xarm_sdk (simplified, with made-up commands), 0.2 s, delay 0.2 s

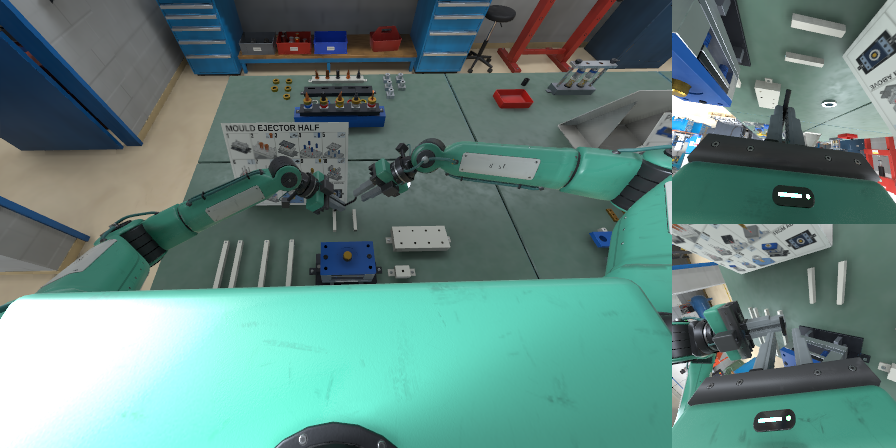R 512 -88 214, 0 69 -72, -1 -72 -69, 24. L 508 -28 165, 0 -68 -73, 100 -2 1, 6. Base. Head -2 61. Camera 122 -3 750, 48 -1 -88, -3 -100 0
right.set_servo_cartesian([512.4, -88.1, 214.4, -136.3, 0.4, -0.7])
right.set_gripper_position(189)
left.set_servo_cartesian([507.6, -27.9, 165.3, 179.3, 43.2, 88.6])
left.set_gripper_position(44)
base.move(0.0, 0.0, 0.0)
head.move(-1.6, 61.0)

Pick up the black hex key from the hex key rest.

right.set_servo_cartesian([512.4, -82.4, 214.7, -135.0, 0.0, -0.8])
left.set_servo_cartesian([506.5, -28.0, 168.6, 179.5, 44.9, 88.8])
left.set_gripper_position(0)
